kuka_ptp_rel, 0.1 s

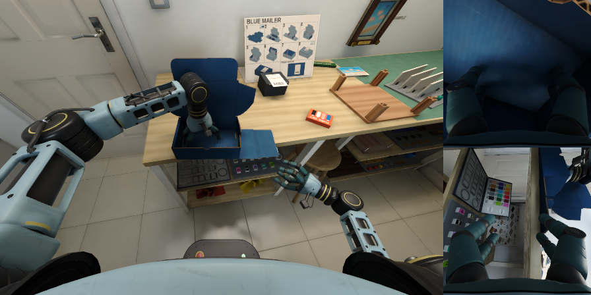R joints -28 24 16 104 117 -62 -97, 401 -236 740, 59 80 -9, 5 8 100, 67, tips 19 -42 131, 19 42 131, -19 42 131, -19 -42 131. L joints 82 25 -83 86 82 -93 -3, 504 77 814, 0 0 -100, -45 89 0, 112, tips 19 64 131, 19 -64 131, -19 -64 131, -19 64 131. Torso joints 572. Base. Head 0 53. Camera 124 -1 1264, 60 0 -80, 0 -100 0

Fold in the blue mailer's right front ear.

R: PTP_REL {A1 -0.03, A2 0.13, A3 -0.08, A4 0.00, A5 0.14, A6 0.11, A7 -0.06}
R: GRIP(67.9)
L: GRIP(97.5)
